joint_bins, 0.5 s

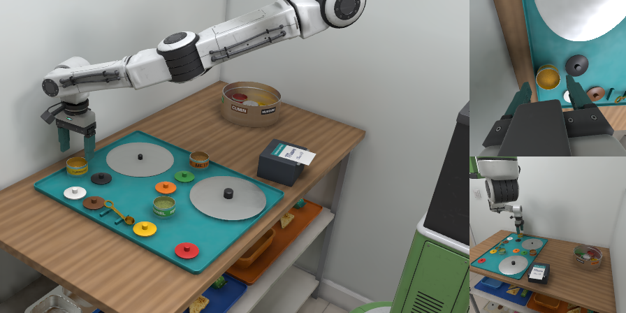R joints -55 68 95 38 -80 -69 96, 859 311 76, 0 0 -100, -99 -15 0, 72. Torso joints 564. Base. Camera -203 1237 893, 45 -74 -50, -82 -56 10

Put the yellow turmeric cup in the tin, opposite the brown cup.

138 118 123 105 129 137 140 195 128 128 128 128
